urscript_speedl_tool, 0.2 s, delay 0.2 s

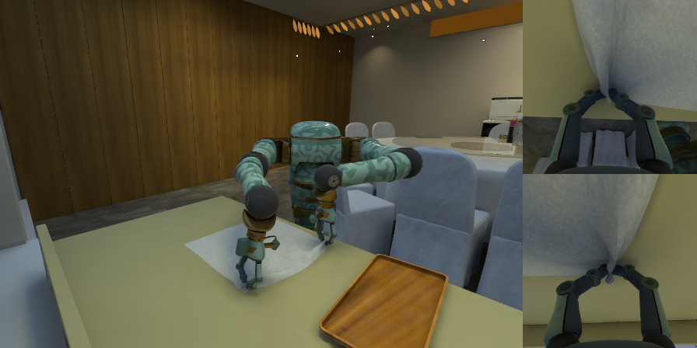R -33 345 472, -19 97 -17, 67 0 -74, 0, tips 0 -6 92, 0 4 92. L 163 342 649, 0 100 0, -67 0 74, 0, tips 0 3 96, 0 -7 96. Camera 1152, 0 24 97, 100 1 0

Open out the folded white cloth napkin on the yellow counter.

speedl(in_tool([-0.019, -0.011, -0.084, 0.00, 0.00, 0.00]), a=5) # right
rq_move(255) # right
set_thumb([0.000, -0.048, 0.065]) # right
set_index([0.000, 0.048, 0.097]) # right
speedl(in_tool([-0.003, 0.014, -0.086, 0.00, 0.02, 0.00]), a=5) # left
rq_move(255) # left
set_thumb([0.000, 0.000, 0.000]) # left
set_index([0.000, 0.000, 0.000]) # left
